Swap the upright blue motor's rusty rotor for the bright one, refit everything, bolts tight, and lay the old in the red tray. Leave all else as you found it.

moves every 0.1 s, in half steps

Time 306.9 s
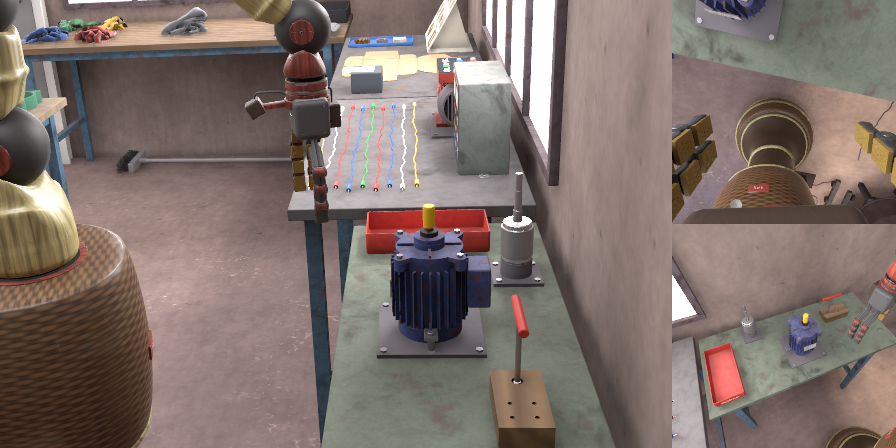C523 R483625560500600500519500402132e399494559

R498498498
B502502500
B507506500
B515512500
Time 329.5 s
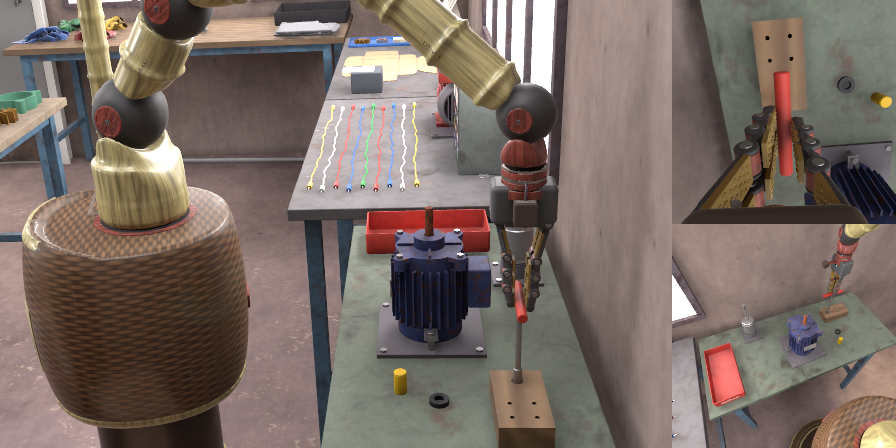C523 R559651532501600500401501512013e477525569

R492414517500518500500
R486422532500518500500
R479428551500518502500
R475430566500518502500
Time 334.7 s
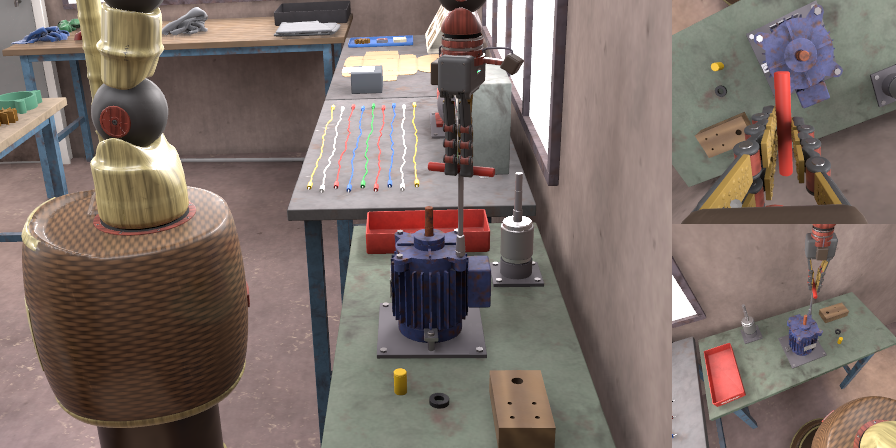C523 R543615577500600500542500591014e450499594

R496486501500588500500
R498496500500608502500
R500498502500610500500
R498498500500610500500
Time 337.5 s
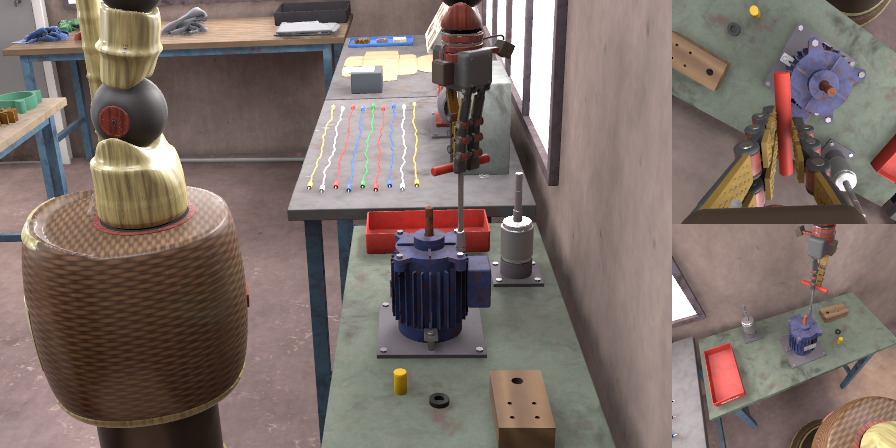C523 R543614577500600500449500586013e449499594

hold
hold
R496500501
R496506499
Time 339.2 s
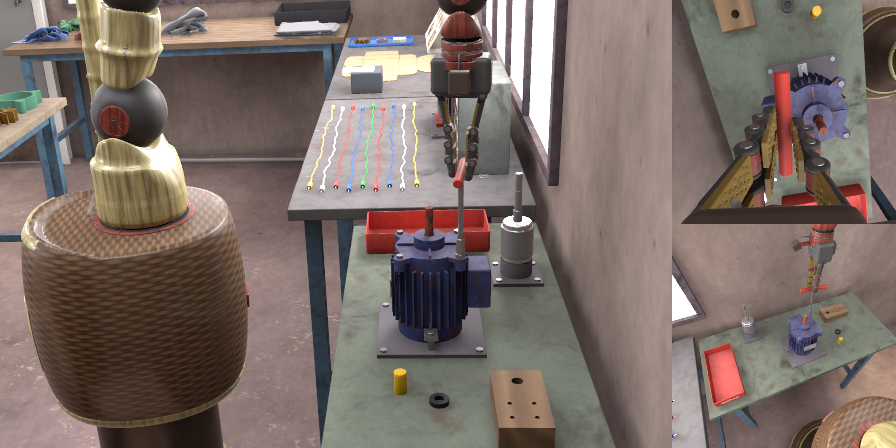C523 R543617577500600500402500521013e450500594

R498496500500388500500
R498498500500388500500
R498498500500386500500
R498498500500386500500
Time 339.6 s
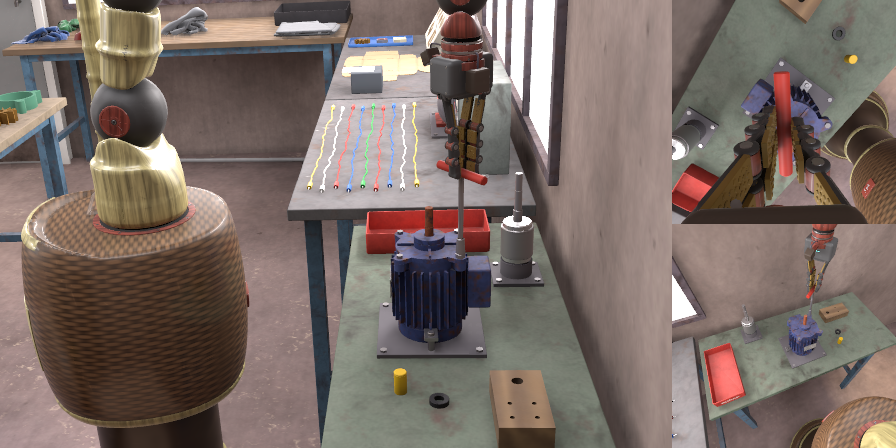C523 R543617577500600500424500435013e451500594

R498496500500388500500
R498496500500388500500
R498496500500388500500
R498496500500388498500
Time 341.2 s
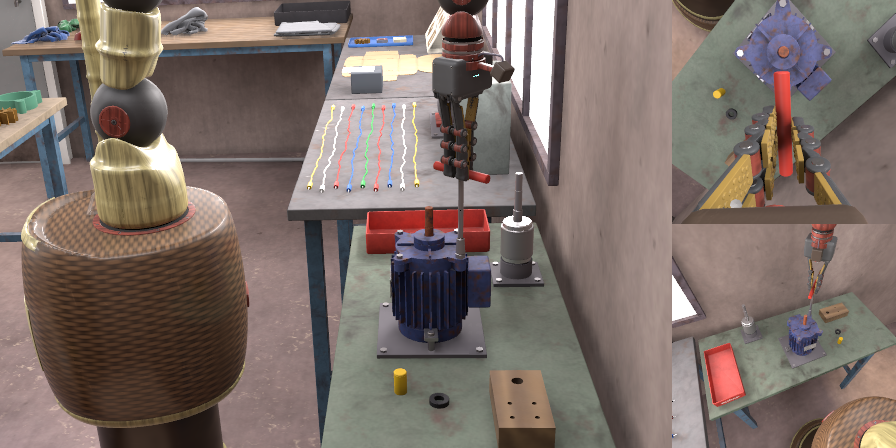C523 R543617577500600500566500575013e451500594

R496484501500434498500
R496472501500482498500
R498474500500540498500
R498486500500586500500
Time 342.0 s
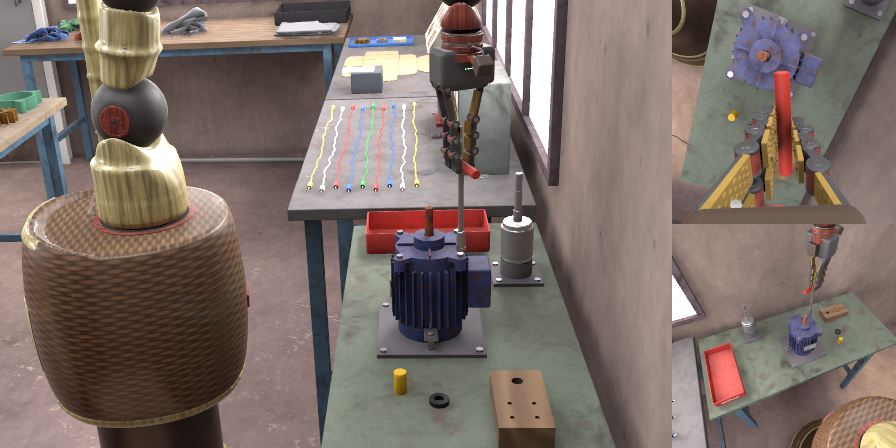C523 R543614577500600500595500532013e449499594

R496496501500612500500
R496496501500612500500
R498496500500612500500
R498496502500612500500
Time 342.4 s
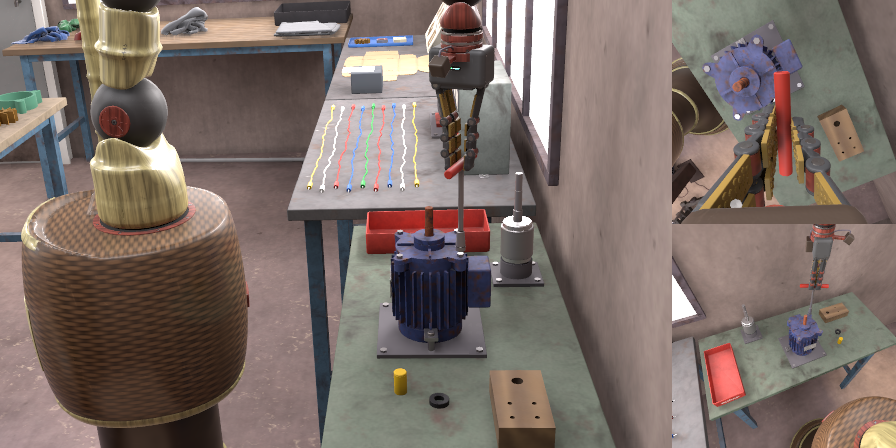C523 R543614577500600500588500453013e449499594

R498496502500612500500
R498496500500612500500
R498496500500612500500
R496496501500612500500
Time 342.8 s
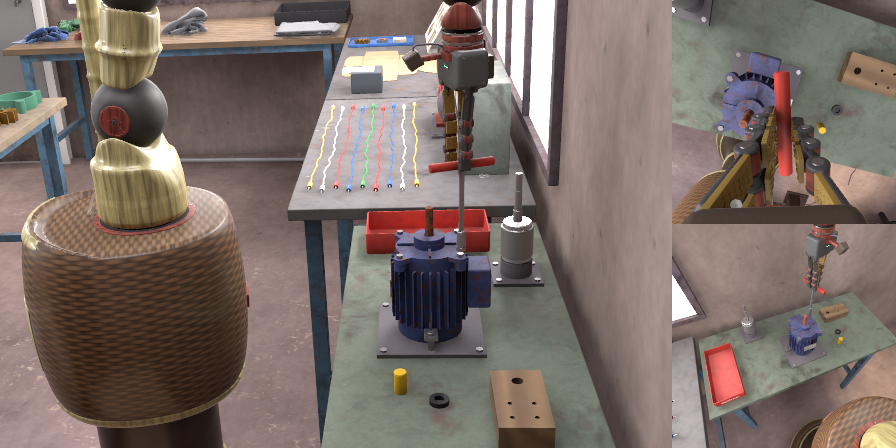C523 R543614577500600500525500403013e449499594

R496496501500612500500
R496496501500612500500
R498496500500614500500
R498496500500614500500
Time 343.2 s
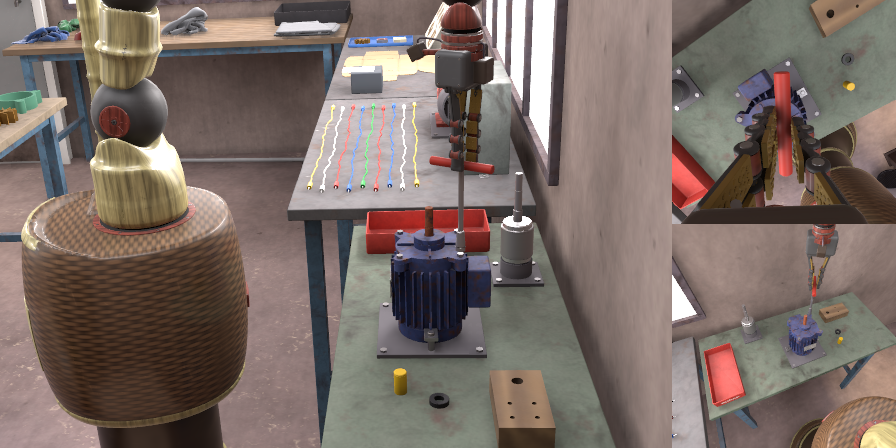C523 R543614577500600500438500422013e449499594

R498496502500612500500
R496496503500612500500
R496496501500612500500
R496496501500612500500
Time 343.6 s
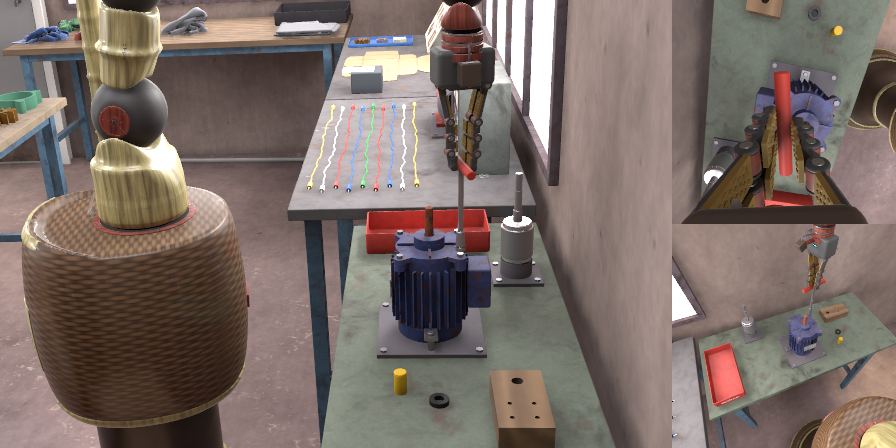C523 R543614577500600500400500492013e449499594

R498494500500612500500
R498494500498612500500
R498496500498612500500
R498498502500606500500
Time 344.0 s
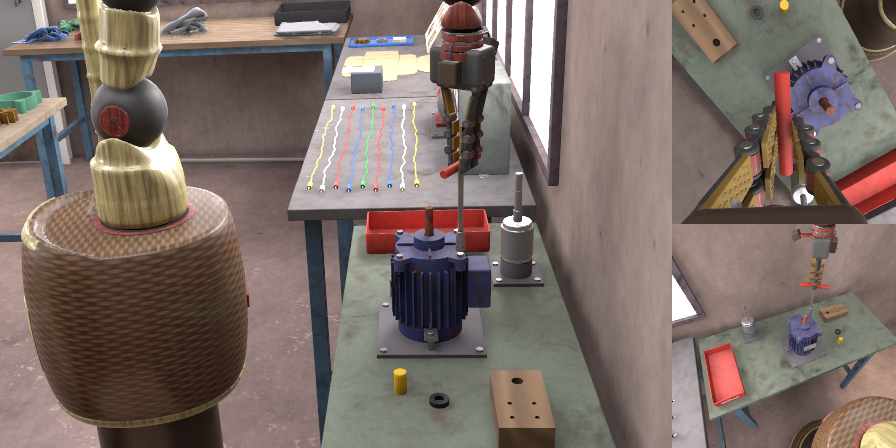C523 R543614577500600500426500567013e449499594

R498496502500568500500
Re510492501
hold
hold
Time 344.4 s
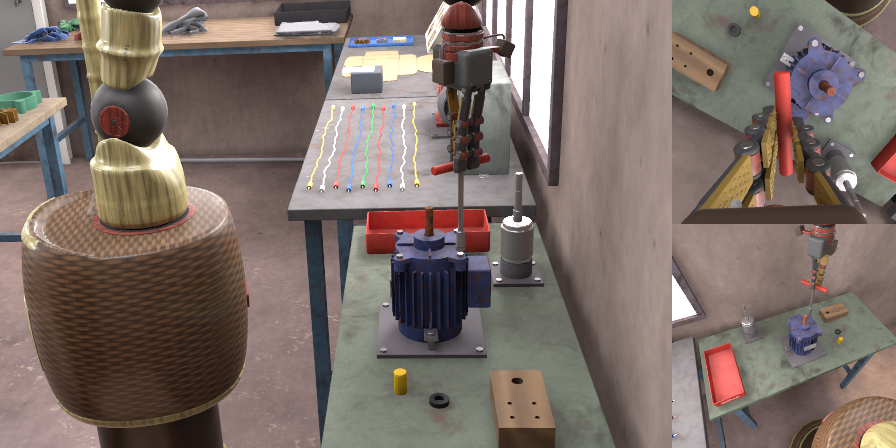C523 R543614577500600500449500586013e450499594

R496502501500500500500
R496506501
R498512500
R498514500
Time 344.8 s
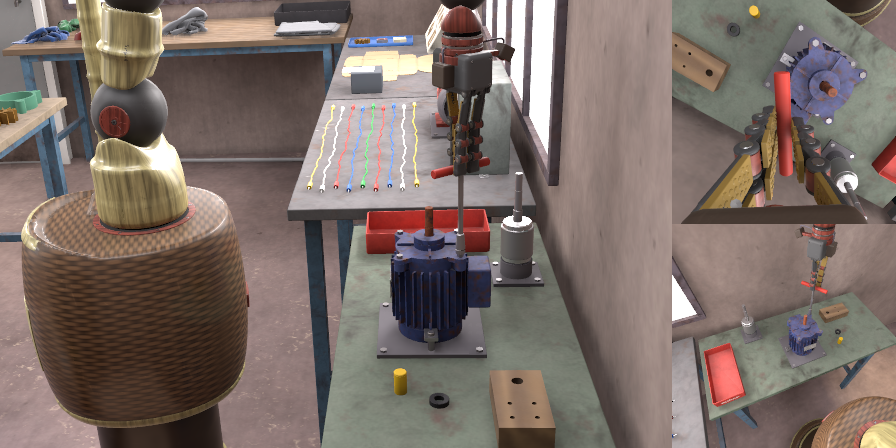C523 R543615577500600500449500586013e450499594

R496510501
hold
hold
R498498500500456500500
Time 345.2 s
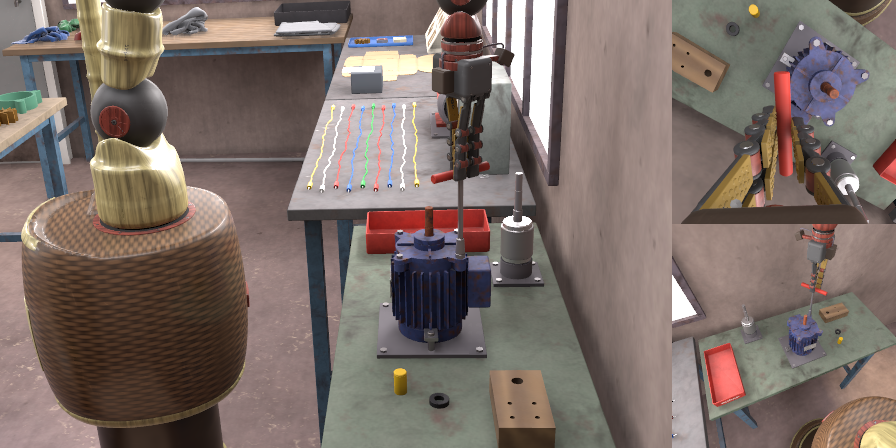C523 R543617577500600500449500586013e451500594

R498498500500410500500
R498498500500390500500
R496498501500388498500
R496498501500388498500
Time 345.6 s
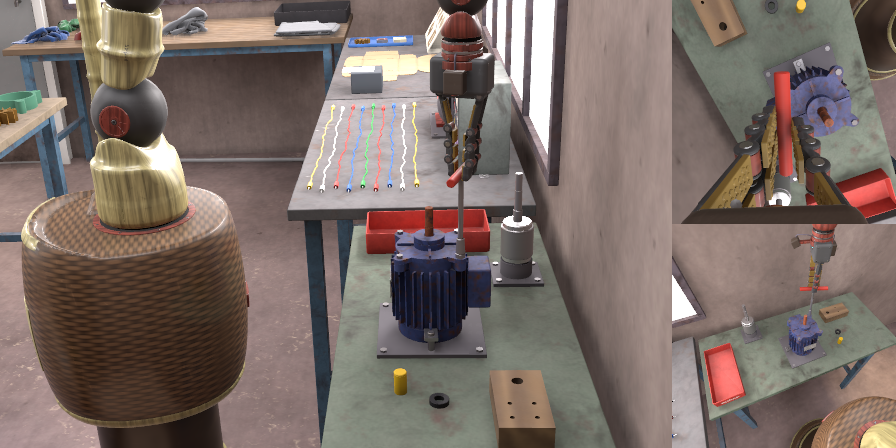C523 R543617577500600500409500541013e451500594

R498498500500388500500
R500498500500388500500
R498498500500386500500
R498498500500386498500
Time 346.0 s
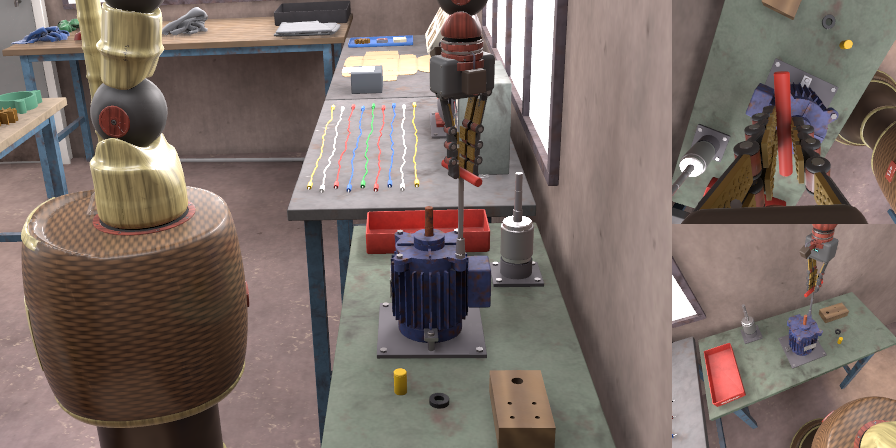C523 R543617577500600500413500452013e451500593

R498498500500388498500
R498498500500388500500
R498498500500388500500
R498498500500388498500
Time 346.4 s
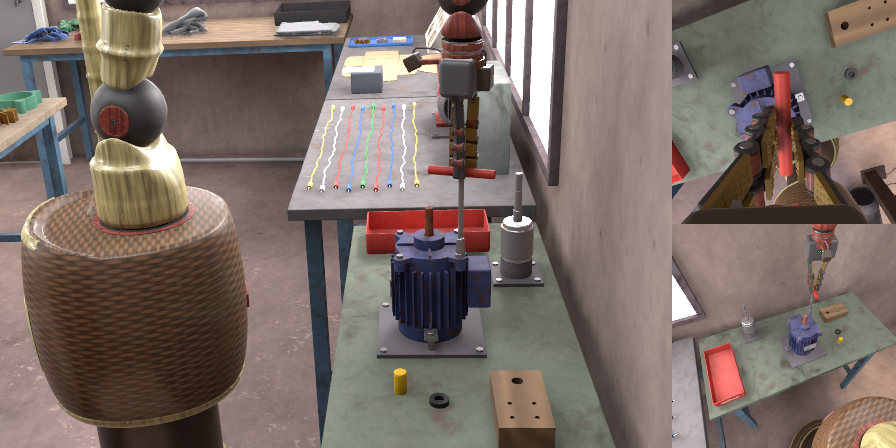C523 R543617577500600500466500406013e451500593

R498498500500388498500
R498498500500388498500
R498498500500388498500
R498498500500388498500
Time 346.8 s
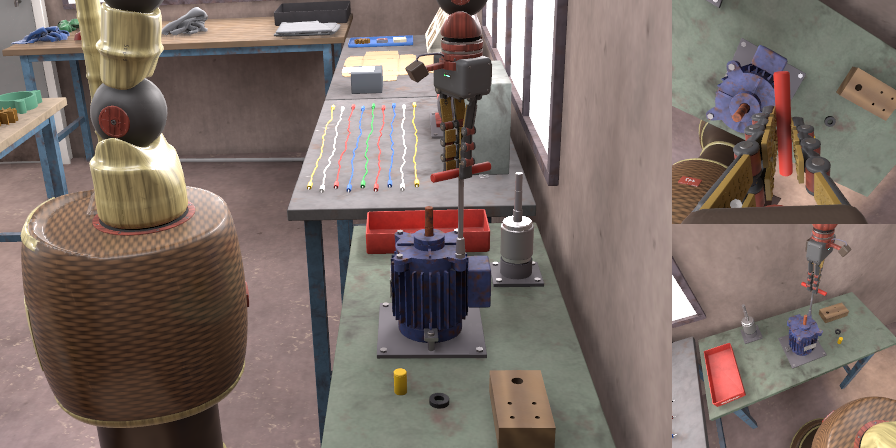C523 R543617577500600500546500411013e451500593

R498498500500386498500
R498498502500386498500
R498498502500388500500
R498498502500388500500
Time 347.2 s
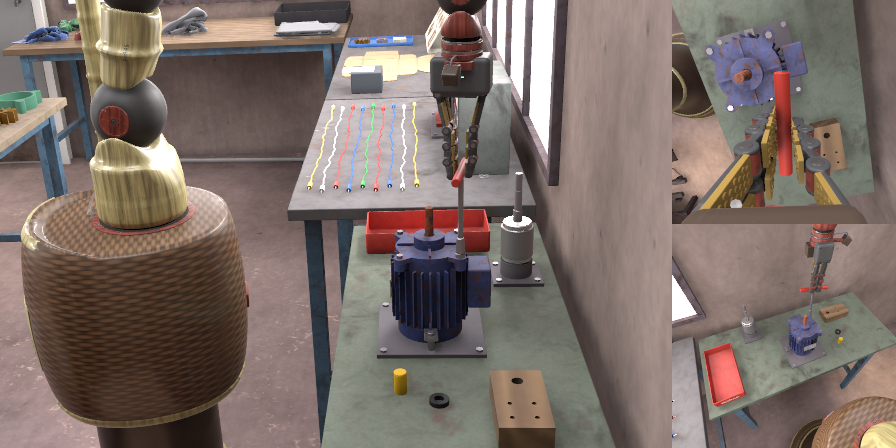C523 R543617577500600500596500473013e451500594

R498498500500388498500
R498498500502388498500
R498498500502388500500
R498498500500388500500
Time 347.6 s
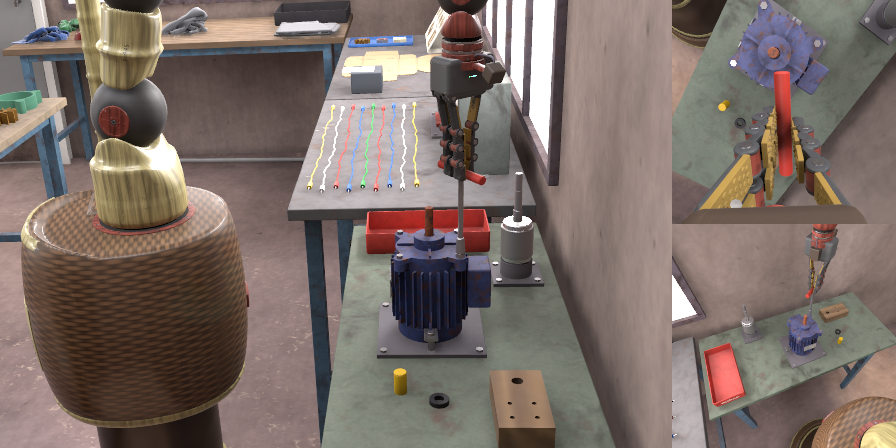C523 R543617577500600500585500552013e451500593

R496496503500396498500
R496484503500432498500
R496472501500482500500
R498474500500542500500
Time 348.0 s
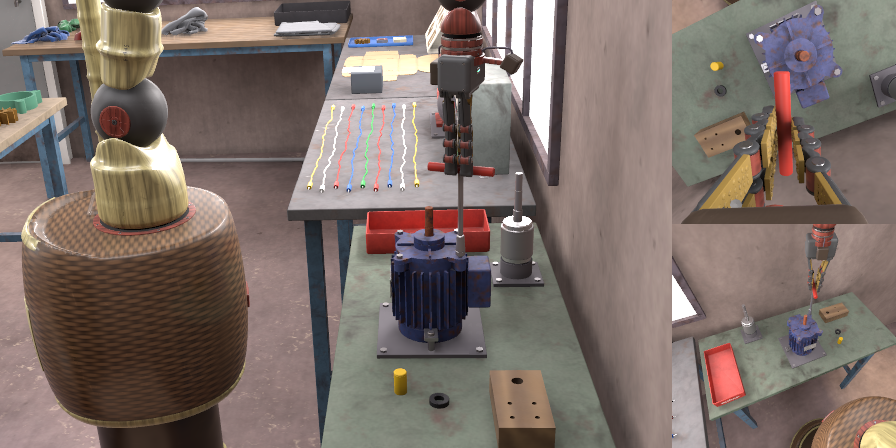C523 R543616577500600500541500591014e450499594

R498486500500588500500
R498496500500608500500
R498496500500612500500
R498496500500612500500
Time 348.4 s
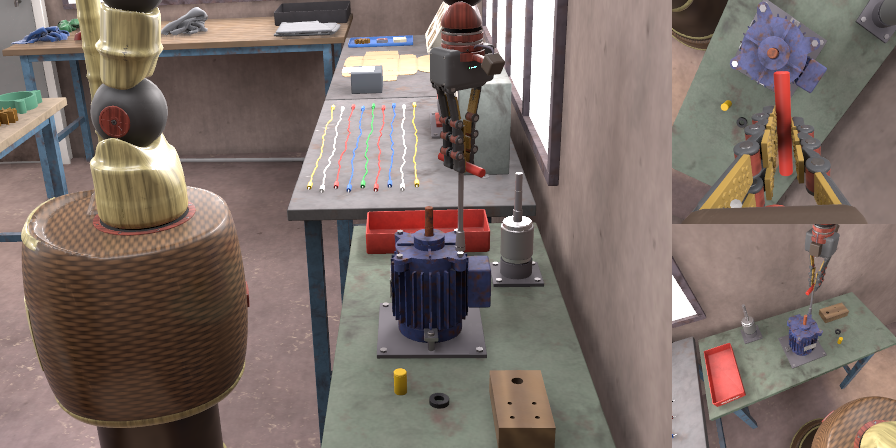C523 R543614577500600500591500541013e449499594

R498496500500612500500
R498496500500612500500
R496496503500612500500
R496496503500612500500
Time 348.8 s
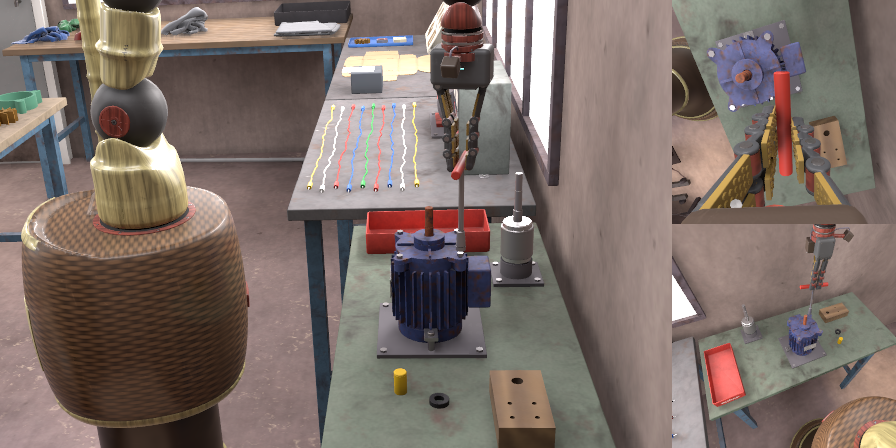C523 R543614577500600500596500471013e449499594

R498496500500612500500
R498496500500612500500
R498496500500612500500
R496496501500612500500
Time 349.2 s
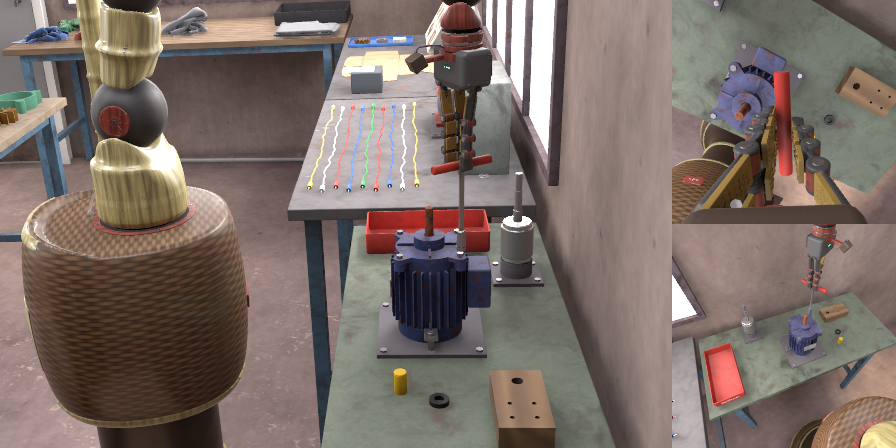C523 R543614577501600500535500406013e449499594

R496494501500612500500
R498494500500612500500
R498496502500612500500
R498496502500612500500
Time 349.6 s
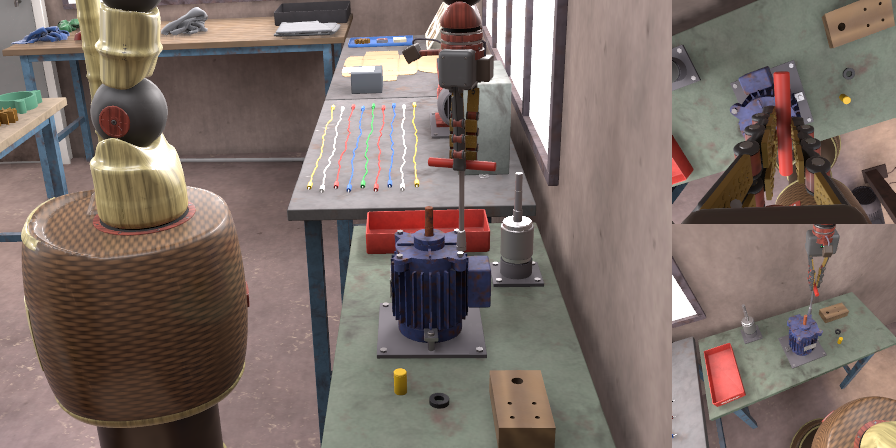C523 R543614577501600500455500411013e449499594

R498496500500612500500
R498496500500612500500
R496496501500612500500
R496496501500612500500
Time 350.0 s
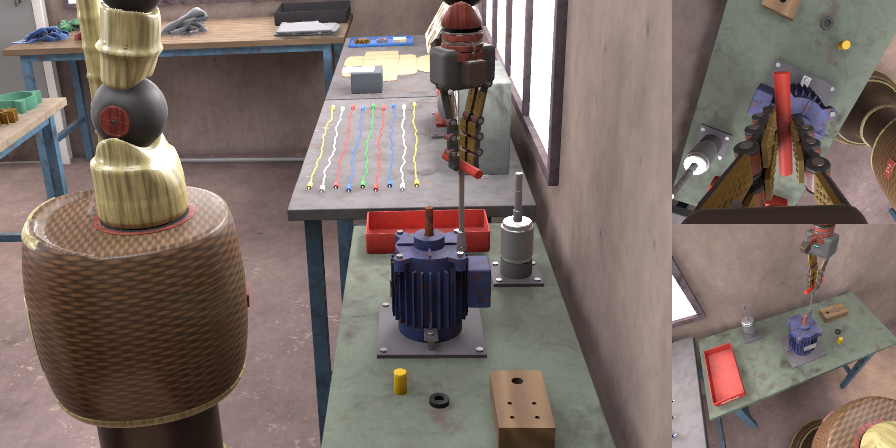C523 R543614577500600500404500472013e449499594

R496496501500614500500
R498496500500614500500
R498496502500612500500
R498496502500612500500
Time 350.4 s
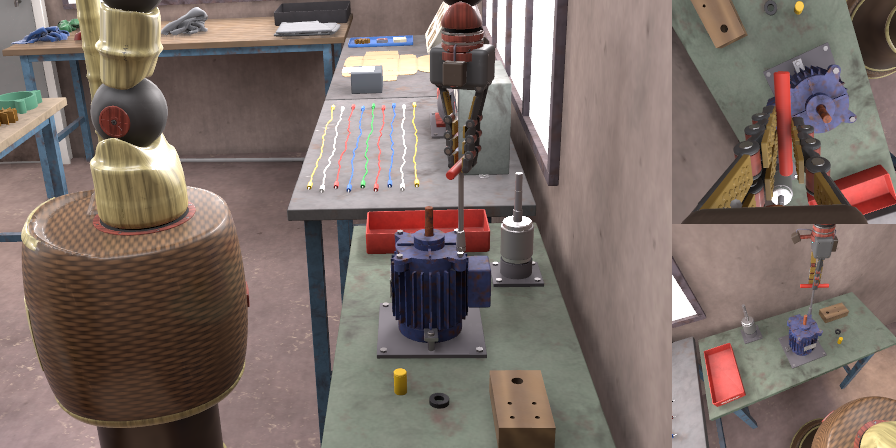C523 R543614577500600500409500542013e449499594

R498496500500604500500
R498496500500566498500
R496496501500526498500
Re512496500
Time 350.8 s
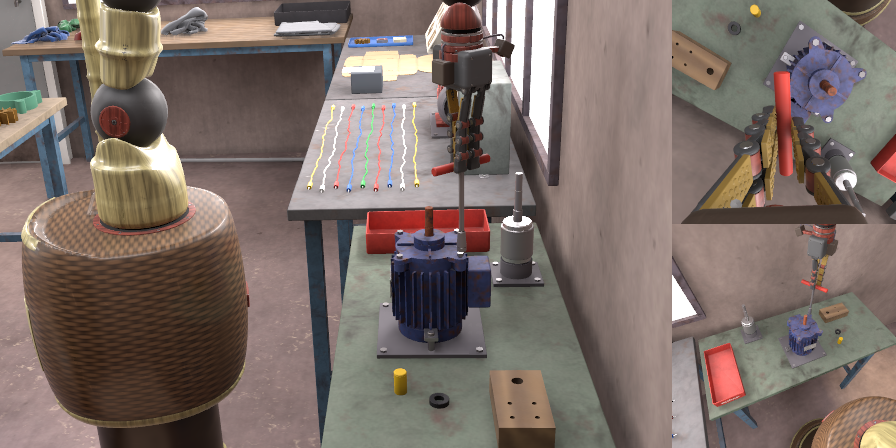C523 R543614577501600500449500586013e449499594

hold
hold
R496502501498500502500
R496506501
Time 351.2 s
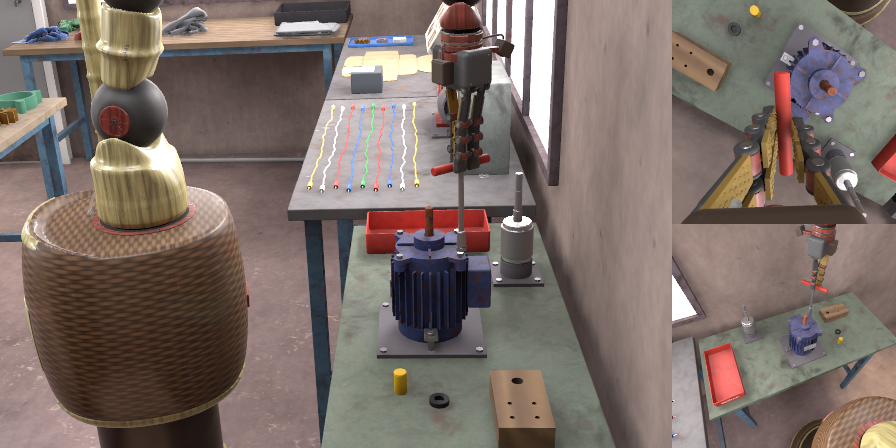C523 R543614577501600500450500586013e450499594

R496512503500500500500
R496514503
R496508501
hold
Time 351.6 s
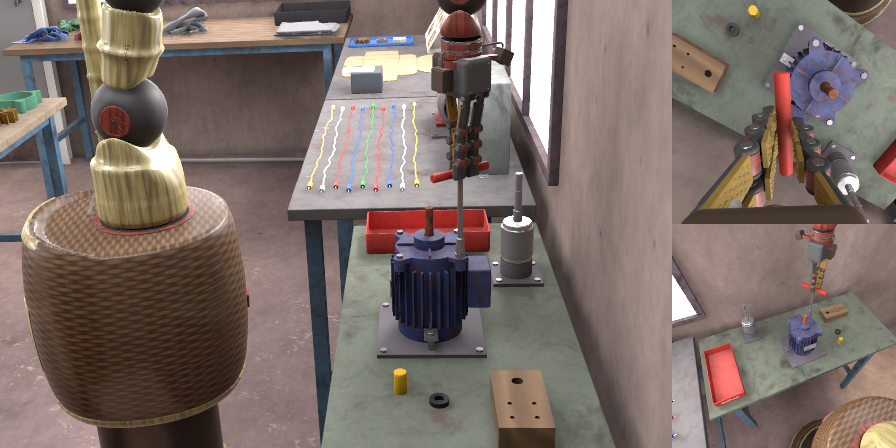C523 R543617577500600500450500586013e450499594

hold
R498498500500454500500
R498498500500408500500
R498498500500390500500
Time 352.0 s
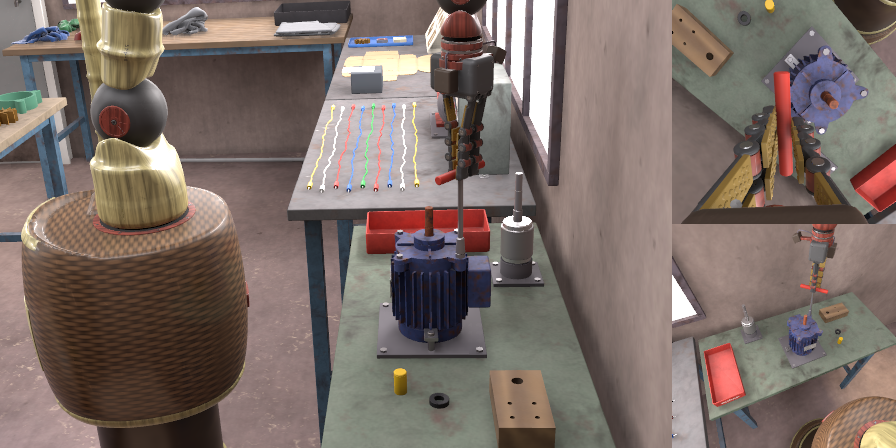C523 R543617577500600500432500573013e451499594

R498498500500388500500
R498498500500388500500
R498498500500388500500
R498498500500388500500
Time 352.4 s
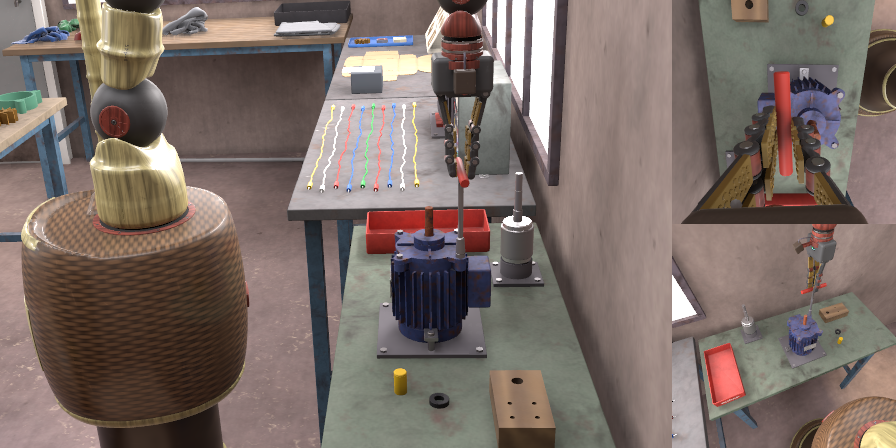C523 R543617577500600500400500491013e451500594

R498498500500388500500
R498498500500388500500
R498498500500388500500
R498498500502388500500
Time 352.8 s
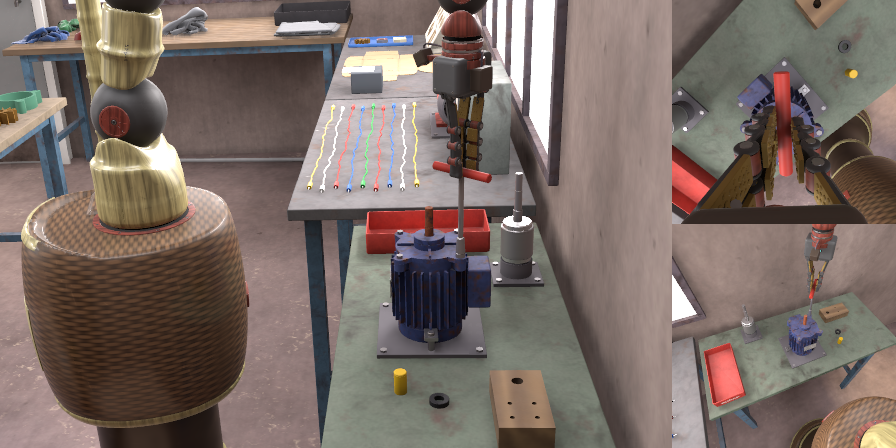C523 R543617577500600500431500427013e451500594

R498498500502388500500
R498498500500386500500
R496498501500386498500
R496498501500388498500
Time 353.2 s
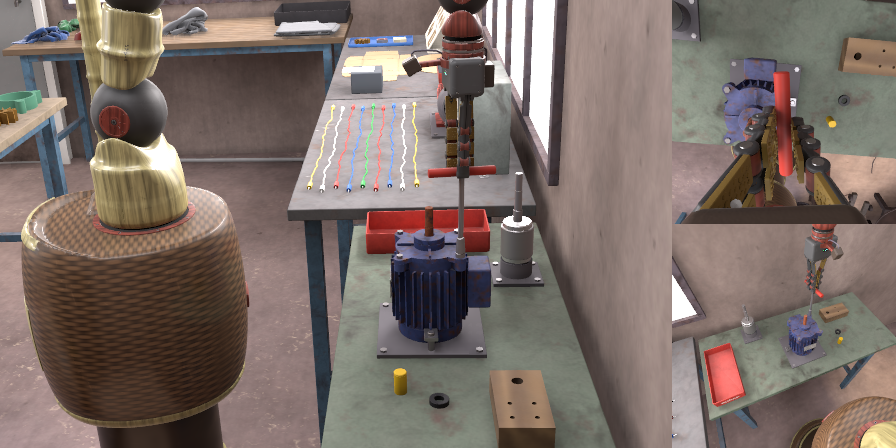C523 R543617577500600500507500400013e451500594

R498498500500388500500
R498498500500388500500
R498498500500388500500
R498498500500388500500
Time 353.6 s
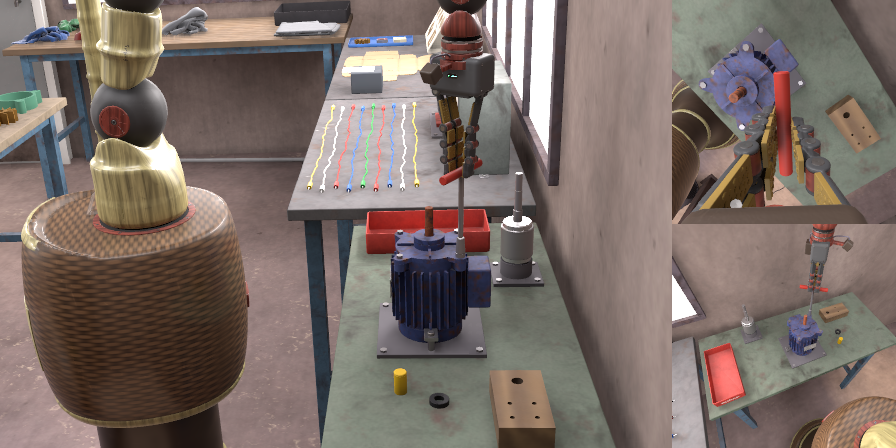C523 R543617577500600500577500437013e451500594

R498498500500388500500
R498498500500388500500
R496498501500388500500
R496498501500386500500
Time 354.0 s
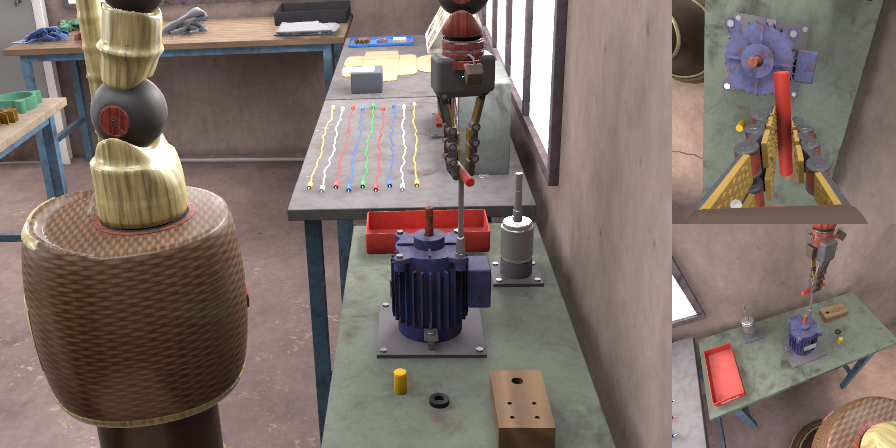C523 R543617577500600500597500523013e451500593

R496498501500386500500
R498498500500388500500
R498496500500396500500
R498484500500434500500
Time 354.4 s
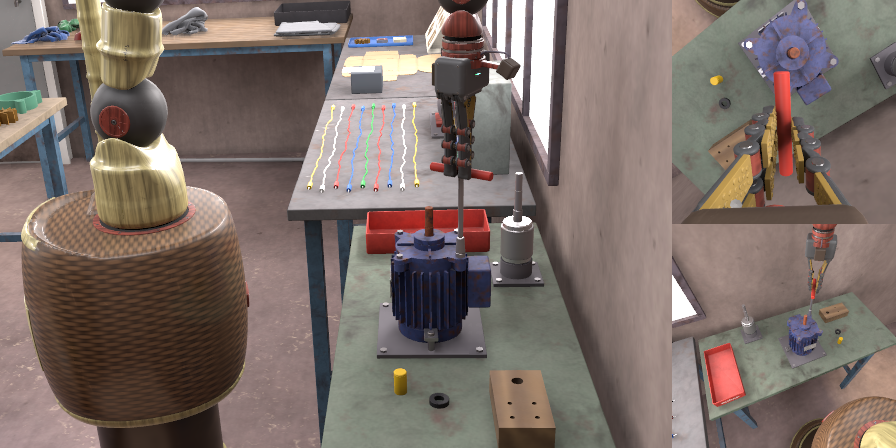C523 R543617577500600500558500582013e451500593

R496474501500482498500
R496474501500540498500
R496486501500586500500
R498496500500608500500
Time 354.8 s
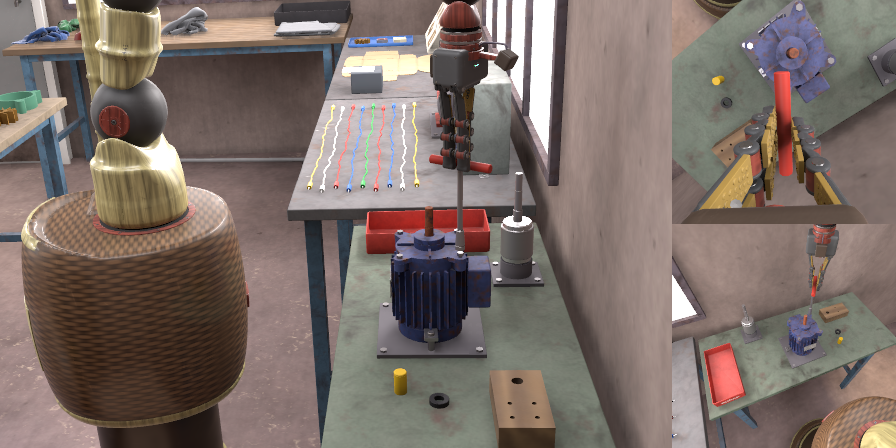C523 R542613577501600500559500581013e449499594

R500498502498612500500
R498496502498612500500
R498496500500612500500
R498496500500612500500
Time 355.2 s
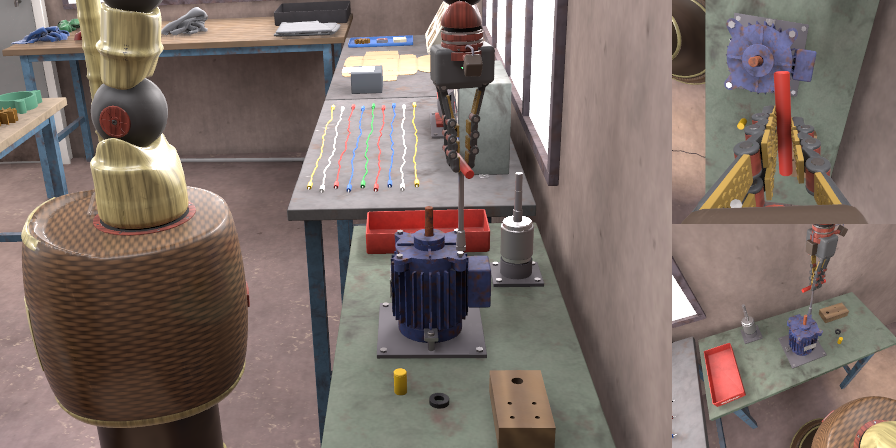C523 R543613577500600499599500512013e449499594

R498496500500612500500
R498496500500612500500
R496496501500612500500
R496496501500612500500
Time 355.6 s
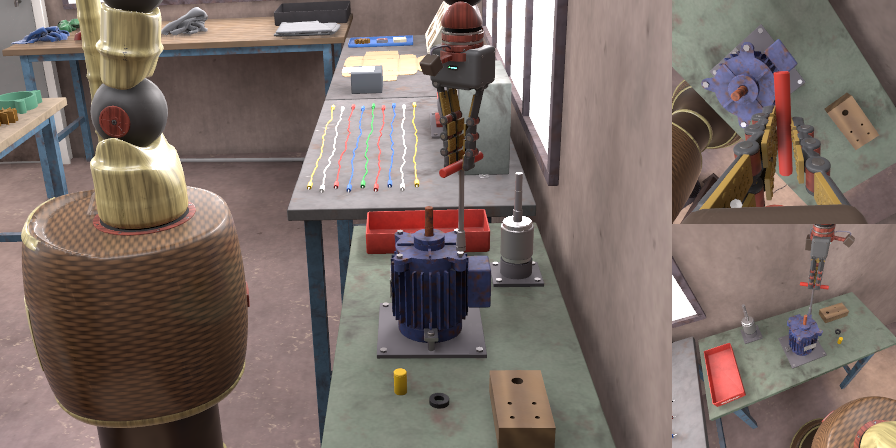C523 R543614576500600500577500436013e449499594

R498496502500612500500
R498496502500614500500
R498496500500614500500
R496496501500612500500
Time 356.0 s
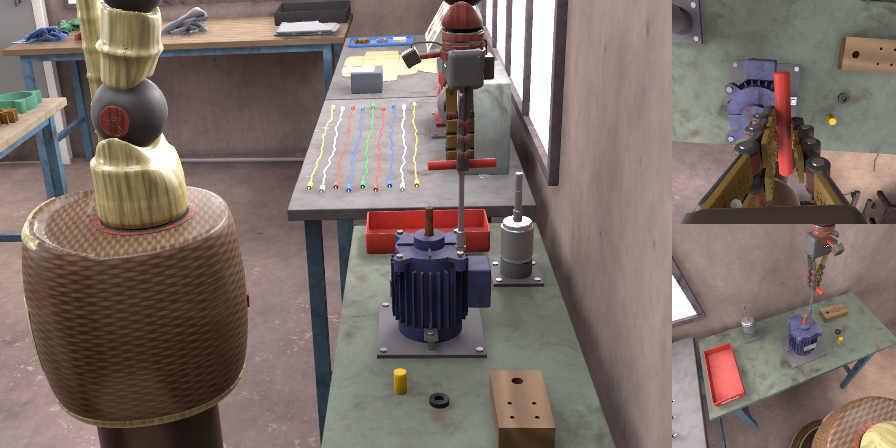C523 R543614577500600500505500400013e450499594

R496494501500612500500
R498494500500612500500
R498496500498612500500
R498496500498612500500
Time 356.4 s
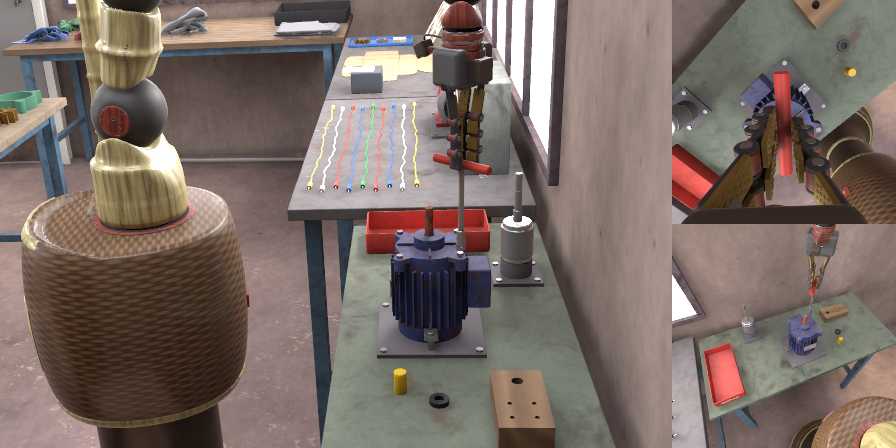C523 R543613576500600500423500436013e450499594

R498496502500612500500
R496496503500612498500
R496496501500612498500
R496496501500612500500
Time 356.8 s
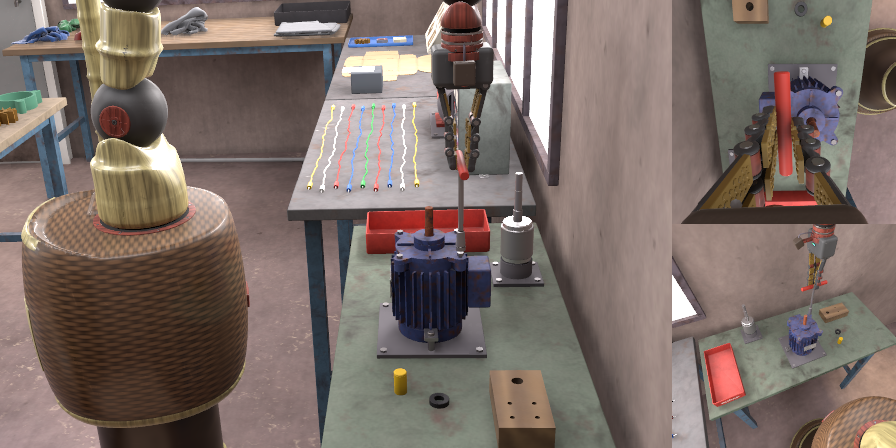C523 R543614577500600500401500512013e449499594

R498494500500614500500
R498496500500614500500
R498496502500604500500
R498496500500566500500
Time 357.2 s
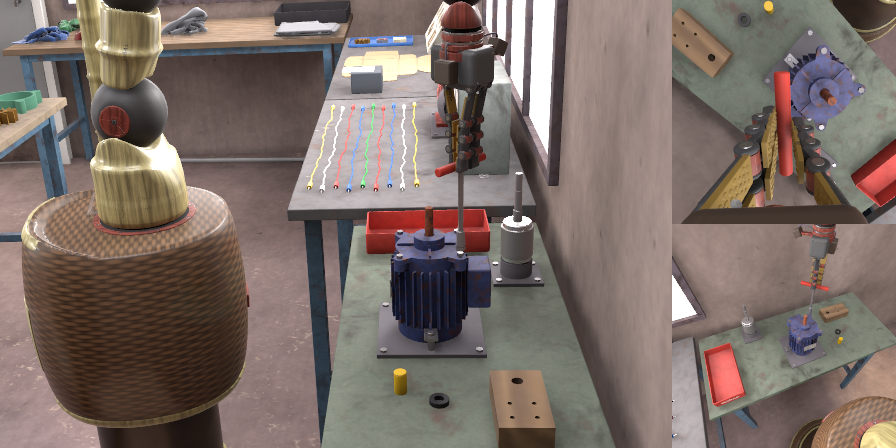C523 R543614577500600500440500580013e449499594

hold
R498496500498504500500
Re510494501
R496496503500500500500
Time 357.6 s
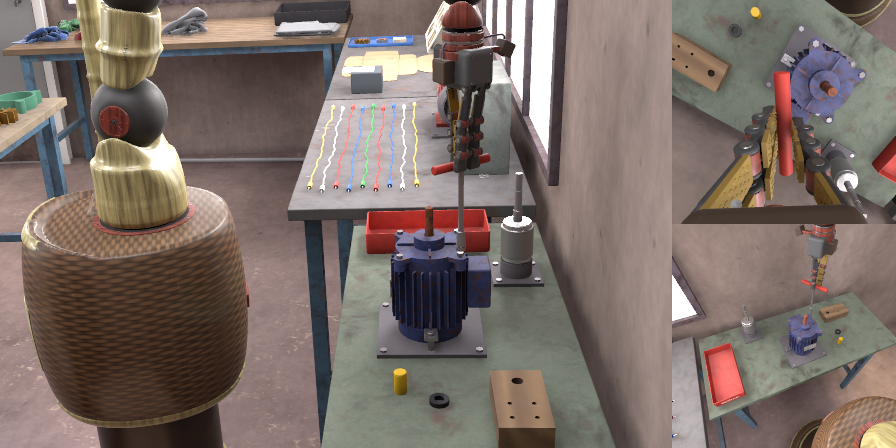C523 R543613576500600499450501586013e450499594

hold
hold
R496500501
R496504503
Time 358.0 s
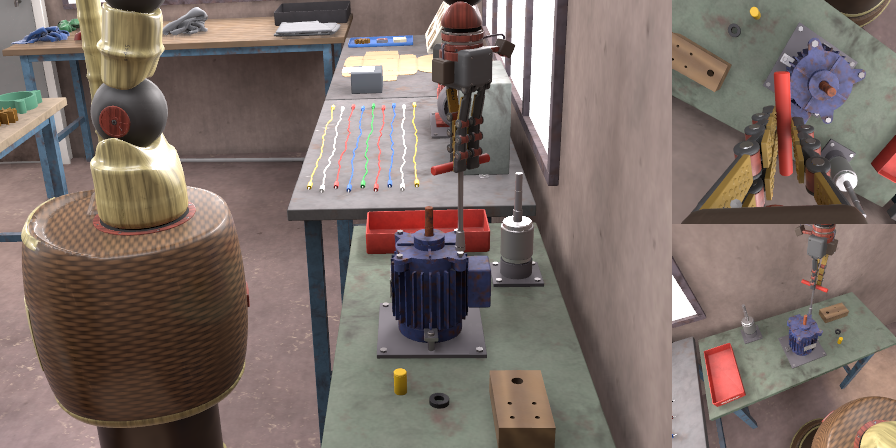C523 R543614577500600500450500586013e450498594

R498512502
R498514502
R498510500
hold
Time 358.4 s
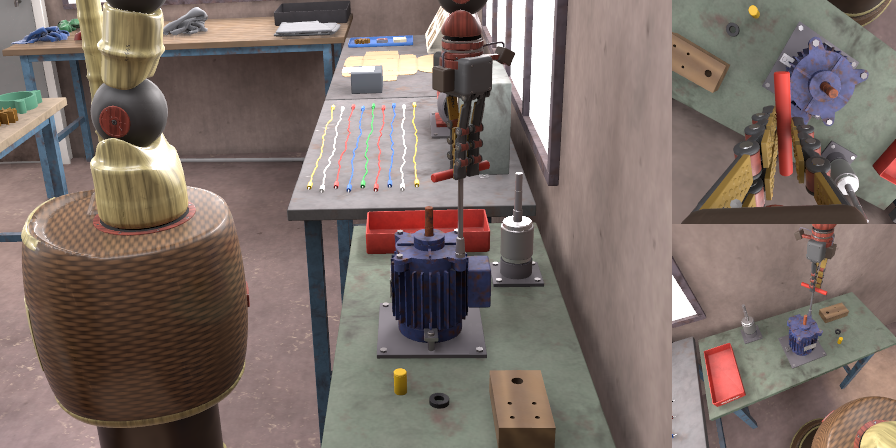C523 R543617577500600500450500586013e451499594

hold
R498498500500456500500
R498498500500410500500
R496498501500390500500
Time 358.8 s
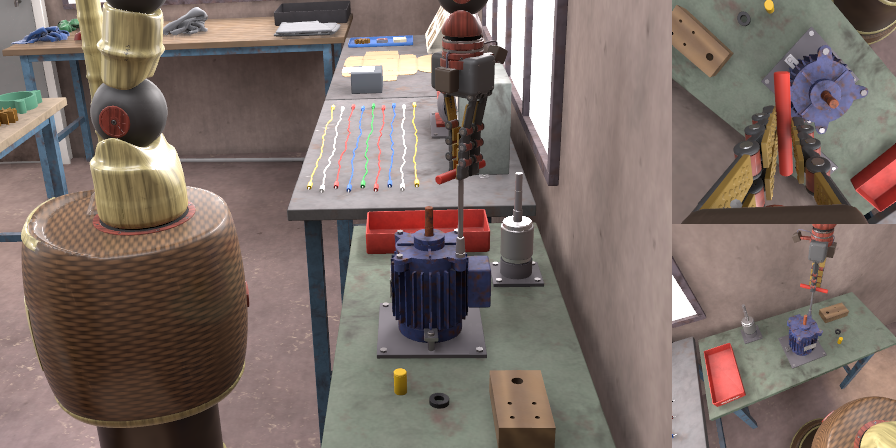C523 R543617577500600500425500566013e451499594

R496498501500388498500
R498498498502386500500
R498498498500388500500
R498498500500388500500
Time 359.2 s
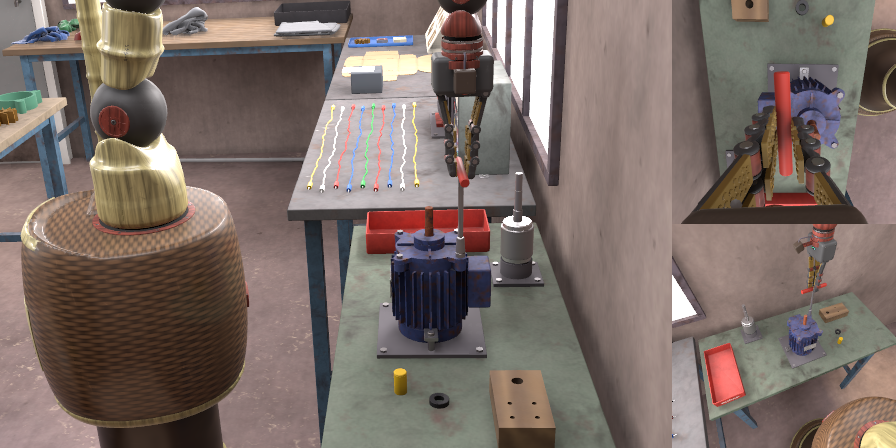C523 R543617577500600500400500501013e451499593

R498498500500388500500
R498498500500388500500
R498498500500388500500
R498498500500386498500
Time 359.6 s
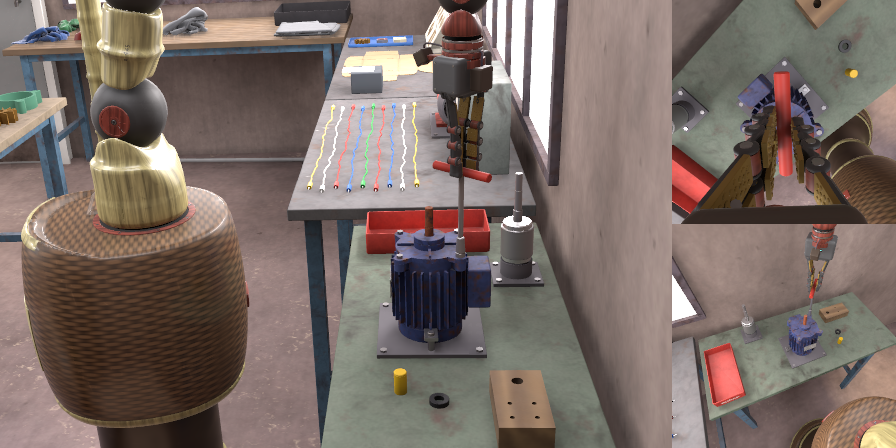C523 R543617577500600500431500428013e451499594

R498498500500386500500
R498498500500388500500
R498498500500388500500
R496498501500388500500
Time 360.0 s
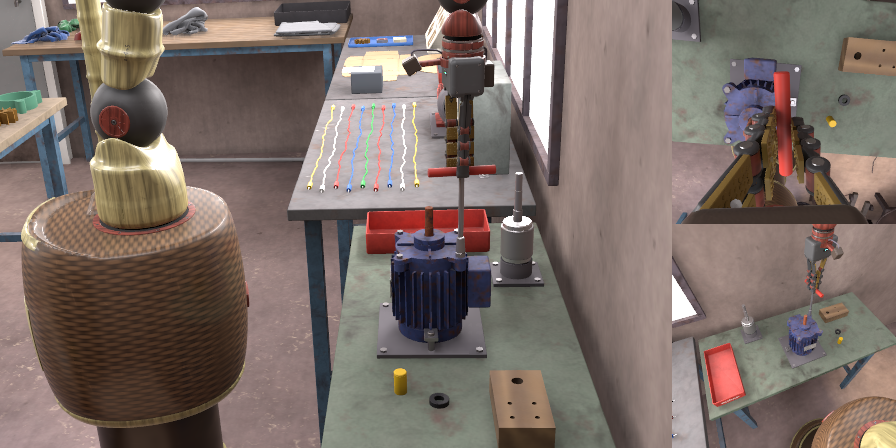C523 R543617577500600500506500400013e451499594

R496498501500388500500
R496498501500388500500
R498498500500388500500
R498498500500388500500
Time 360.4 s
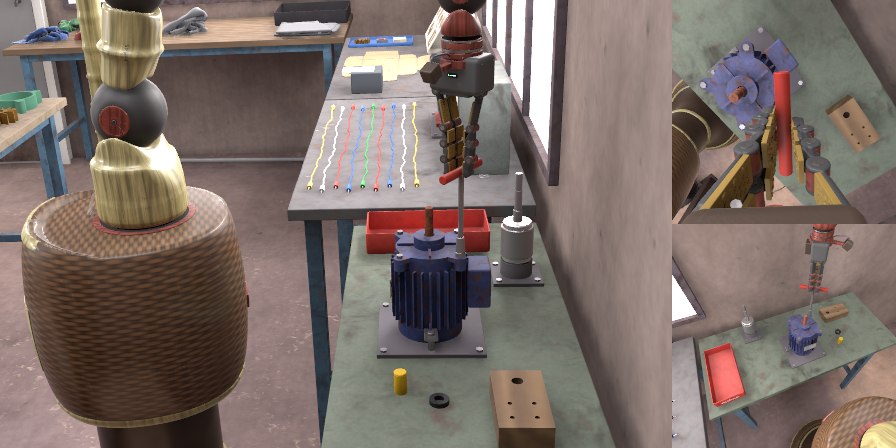C523 R543617577500600500583500445013e451499594

R498498500500388500500
R498498500500388500500
R498498500500388500500
R496498501500386500500
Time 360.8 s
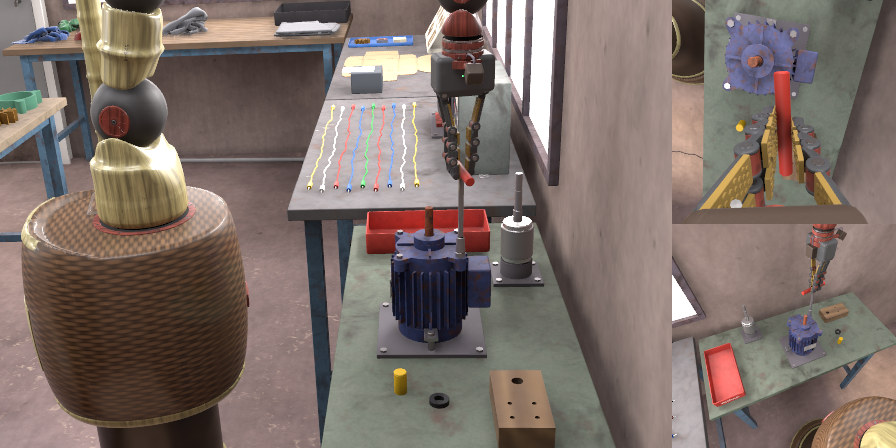C523 R543617577500600500599500513013e451500593

R496498501500386498500
R496498501500388498500
R498498500500396500500
R498498500500434500500
